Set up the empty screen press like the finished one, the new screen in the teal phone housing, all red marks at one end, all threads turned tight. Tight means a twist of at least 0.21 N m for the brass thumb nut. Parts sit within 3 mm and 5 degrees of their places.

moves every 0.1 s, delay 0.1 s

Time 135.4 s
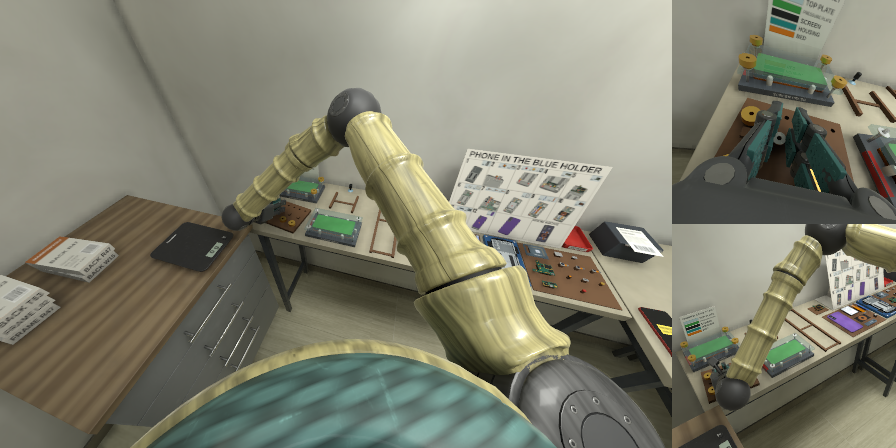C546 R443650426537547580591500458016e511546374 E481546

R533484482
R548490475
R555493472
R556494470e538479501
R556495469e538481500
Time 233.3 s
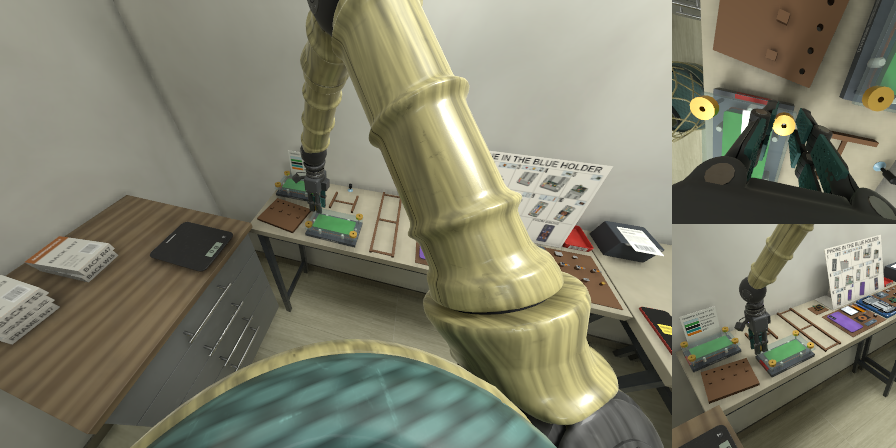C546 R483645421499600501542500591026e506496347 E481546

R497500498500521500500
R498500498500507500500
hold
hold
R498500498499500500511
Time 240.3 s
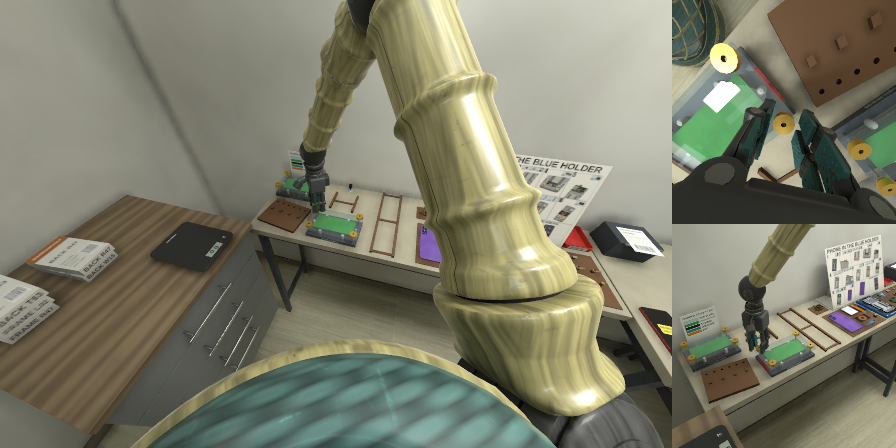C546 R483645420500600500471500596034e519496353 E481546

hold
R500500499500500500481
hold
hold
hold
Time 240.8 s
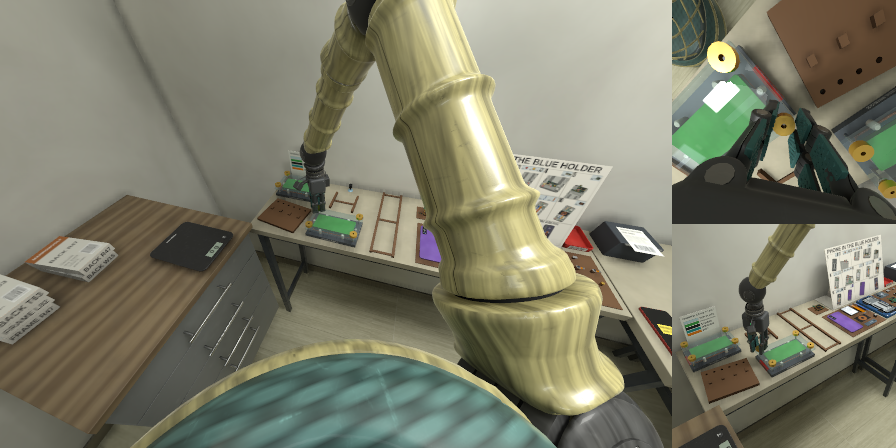C546 R483646420500600500471500596024e519496353 E481546

R500500500500501500500
R500500500500508500500e500500500
R500500500500516500500
R499500500500519500500
R499500500500517500500
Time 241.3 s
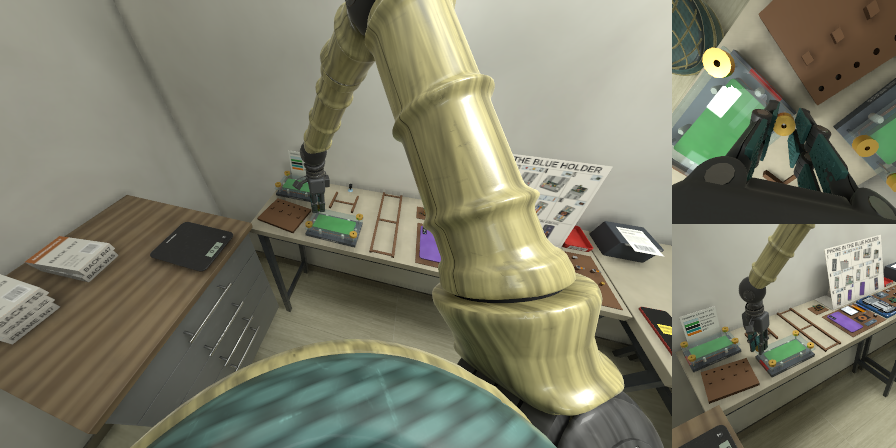C546 R483646420500600500482500598024e518496353 E481546

R499499500500510500500
hold
hold
R500499500500509500500
R499499500500515500500
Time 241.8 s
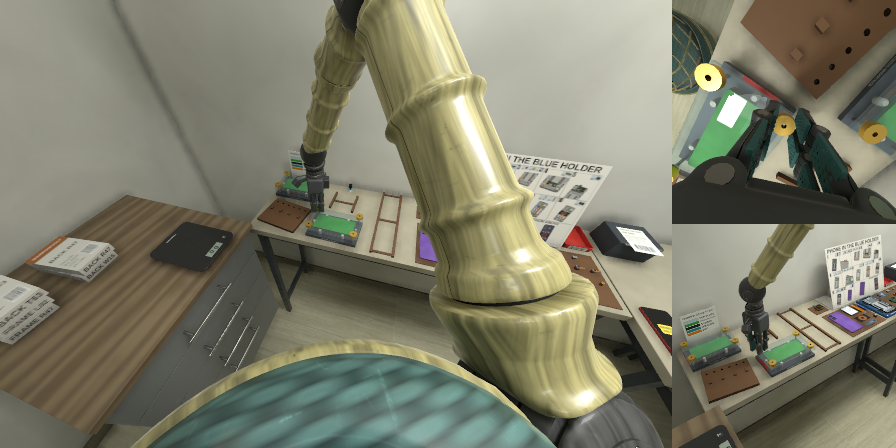C546 R483646420500600500497500600023e515496352 E481546

R499500500500511500500
R499500500500505500500
hold
hold
R499500500500501500511
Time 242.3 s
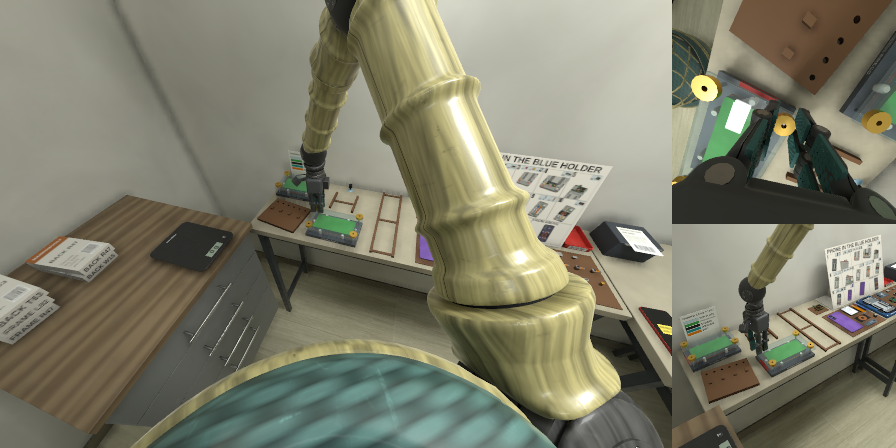C546 R483646421500600500511500599023e512496351 E481546

hold
hold
hold
R500494499
R500484499
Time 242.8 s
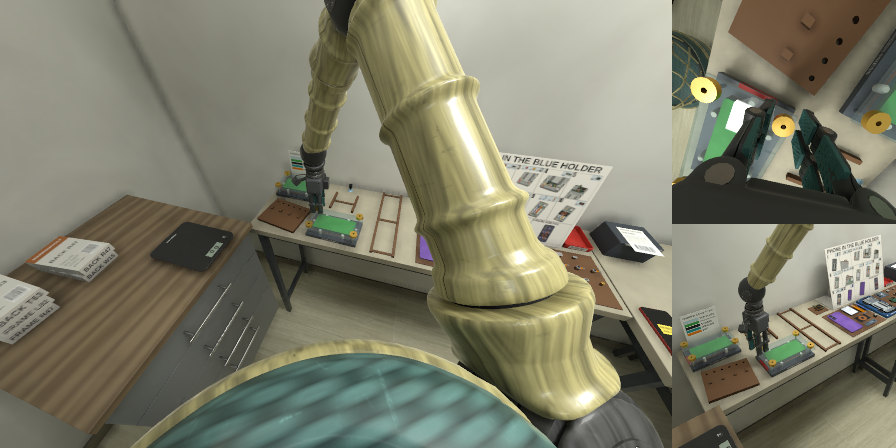C546 R483646421500600500512500599034e512496350 E481546

R500470500500500500511
R500455500e509475481
R500444500500500500528e511470476
R501441500e511470475
R500450500500500500512e509476479
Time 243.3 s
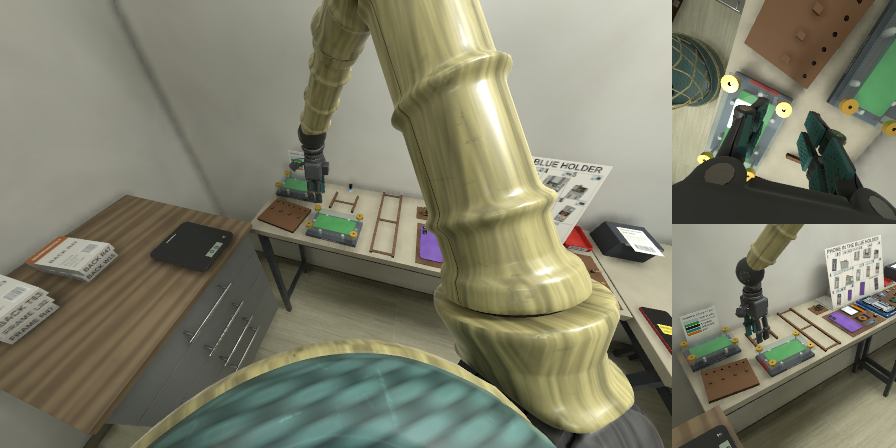C546 R483627420500600500512500599058e516486342 E481546

R499464500e506484485
R499480500e503492491
R500492501e501498497
hold
hold
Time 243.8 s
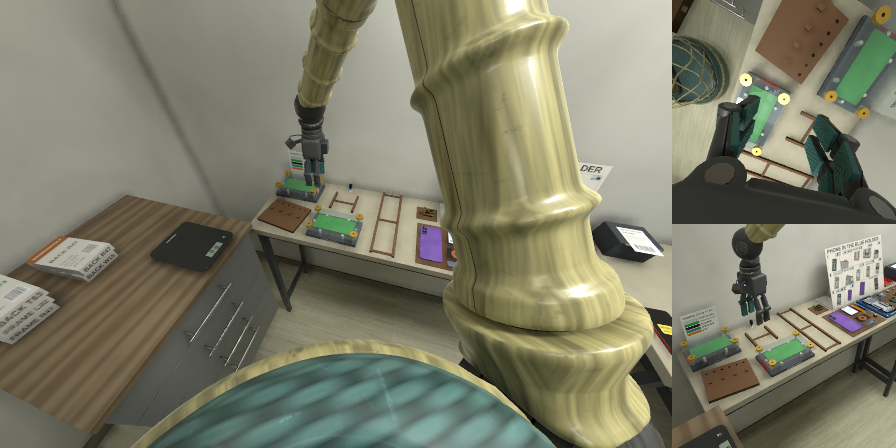C546 R483610420499600500512500599070e519478335 E481546

hold
hold
hold
hold
hold
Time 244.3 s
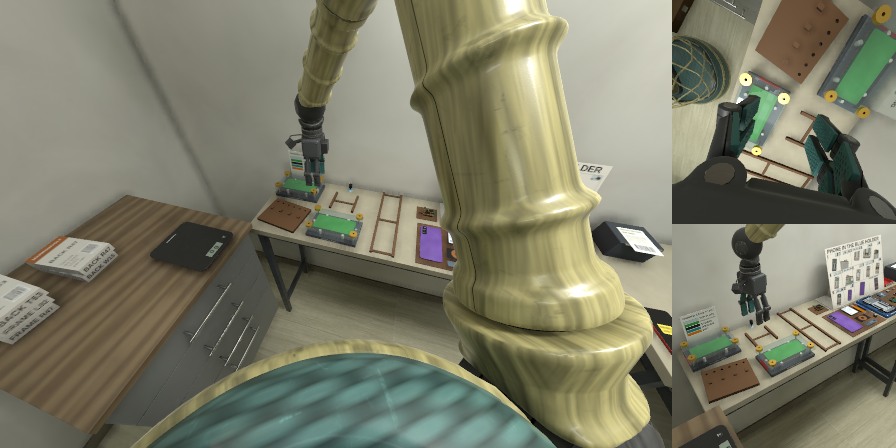C546 R483610421500600500512500599070e519478335 E481546

hold
hold
hold
hold
hold
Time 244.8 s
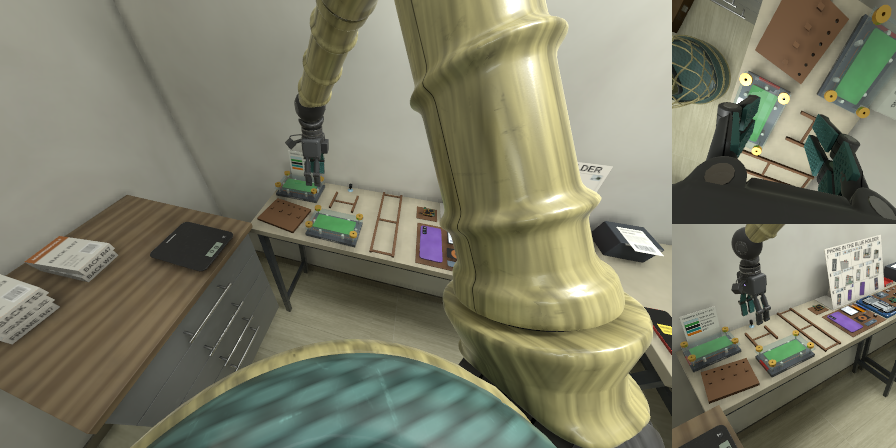C546 R483610421500600500512500599070e519478335 E481546

done
